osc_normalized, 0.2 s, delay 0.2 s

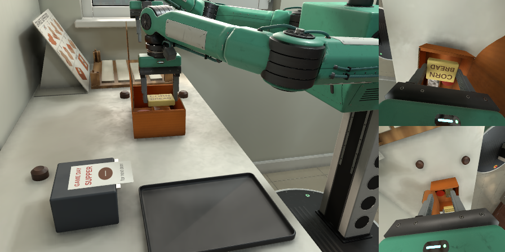R 667 -247 215, 2 33 -94, -100 6 0, 44. L 670 31 104, -1 0 -100, 100 -4 -1, 74. Base. Camera 798 869 421, -22 -87 -43, -97 24 2

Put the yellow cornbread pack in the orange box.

[0.000, 0.000, 0.000, 0.000, 0.000, 0.000, 0.20, -0.004, 0.002, -0.112, 0.000, 0.000, 0.000, -0.32, 0.000, 0.000, 0.000]
